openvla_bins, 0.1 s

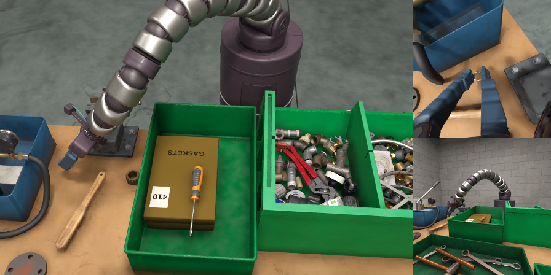R -424 63 1340, -58 44 68, 32 -64 69, 24. Camera 1127, -1 -65 -76

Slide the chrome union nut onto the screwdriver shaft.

142 130 114 108 133 133 0
